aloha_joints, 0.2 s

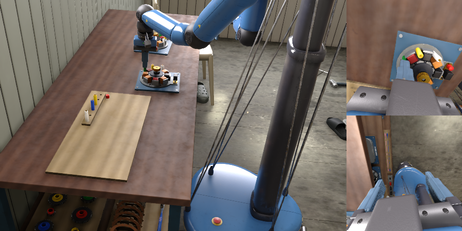R joints 71 -7 121 0 -114 0, 178 -493 108, 0 0 -100, -94 -33 0, 94. L joints -40 32 61 0 -93 -40, 500 -133 74, 1 -1 -100, -98 -19 0, 0. Torso joints 718. Base. Camera 111 1288 783, 14 -82 -55, -98 -21 5
[-0.690, 0.564, 1.065, 0.003, -1.620, -0.691, 0.00, 1.232, -0.131, 2.112, 0.001, -1.985, 0.006, 1.00, 0.718, 0.000, 0.000, 0.000]

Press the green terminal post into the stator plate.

[-0.690, 0.566, 1.033, 0.003, -1.593, -0.692, 0.00, 1.229, -0.129, 2.110, 0.000, -1.986, 0.008, 1.00, 0.718, 0.000, 0.000, 0.000]
